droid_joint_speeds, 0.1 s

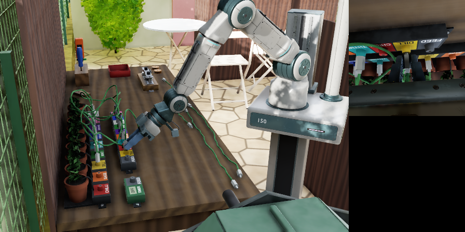R joints 26 48 -15 107 10 -21 9, 550 -432 61, 47 -59 -65, 78 62 0, 15. Torso joints 562. Base. Camera 1598 255 699, -83 -40 -39, -44 90 0

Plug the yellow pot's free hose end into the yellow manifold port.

[0.01, 0.06, 0.01, -0.02, 0.00, -0.03, 0.01, 1.00, -0.001, 0.000, 0.000, 0.00]
